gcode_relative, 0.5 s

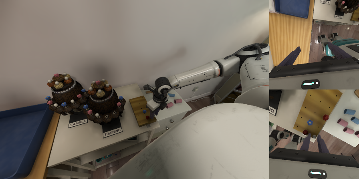R 317 -316 66, 0 0 -100, 8 -100 0, 30. L 208 309 512, 0 0 -100, 0 -100 0, 128. Base. Head -34 45. Camera 137 -45 600, 59 -39 -71, -56 -83 0

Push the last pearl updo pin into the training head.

T1 G91 G1 X-0.1 Y-0.1 Z3.8 A0.0 B0.0 C0.0 S0.1
